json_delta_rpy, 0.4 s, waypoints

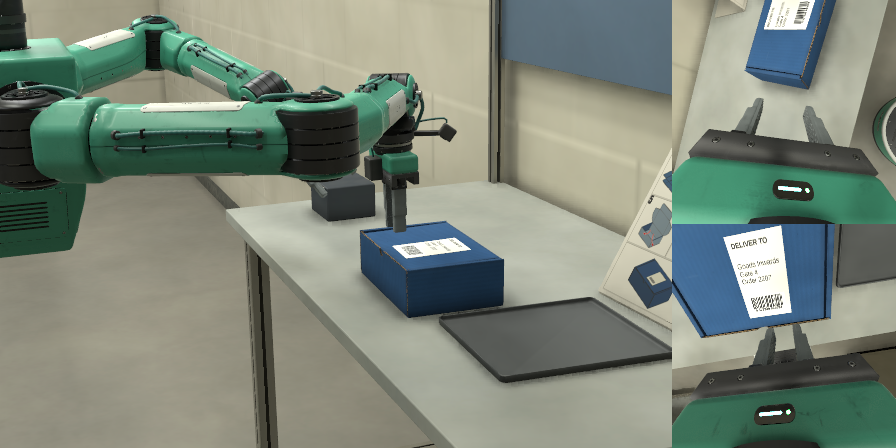R 637 -145 138, 2 0 -100, -2 -100 0, 26. L 612 98 161, 49 -49 -73, -86 -11 -50, 60. Base. Camera 46 -1727 602, 28 92 -27, 95 -30 -3

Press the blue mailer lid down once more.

{"right": {"position": {"x": -15.8, "y": -80.0, "z": 42.2}, "rotation": {"roll": 0.0, "pitch": -5.2, "yaw": -0.5}, "grip": 0.53}, "left": {"position": {"x": -0.3, "y": -1.1, "z": 0.3}}, "base": {"forward": -0.1, "left": 0.1, "turn_left": 0.0}}
